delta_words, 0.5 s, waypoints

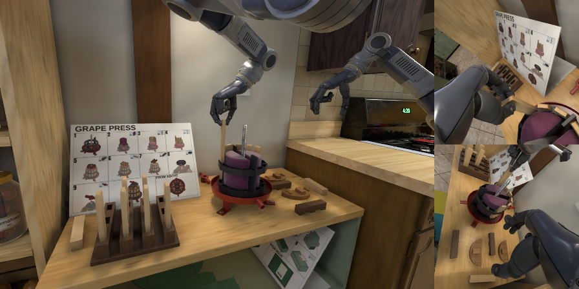R 387 40 719, 0 100 0, -99 0 13, 69, tips 15 4 124, 24 89 126, 6 88 125, -10 40 66, -21 39 59. L 23 87 699, -1 100 2, 99 1 14, 7, tips 15 -34 124, 23 -56 125, 7 -56 125, -10 -43 56, -22 -42 51. Base. Camera 383, 1 23 97, 100 -4 0

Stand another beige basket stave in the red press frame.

R right 0 open 1t500500500i500500500m500500500r500500500l500500500 L left 1 down 51 near 1 tipaway 0 close 7t502483494i498508497m499507497r500501500l501501501 B500500500
